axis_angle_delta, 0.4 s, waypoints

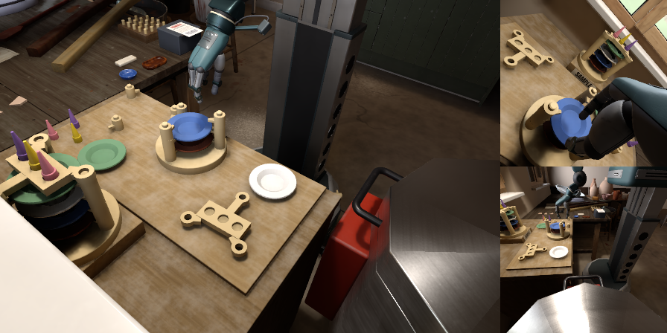R 426 -8 879, 0 -2 -100, 100 -3 0, 20, tips 15 23 124, 15 71 126, 7 43 74. Camera 912 448 1294, -60 -40 -70, -60 80 5

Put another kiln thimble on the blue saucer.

position: -2.8 -11.4 -0.9; rotation: 0.21 -0.07 -0.97 28.6; gripper: 2.0; thumb: 0.0 0.0 0.0; index: 0.0 0.0 0.0; middle: 0.0 0.0 0.0
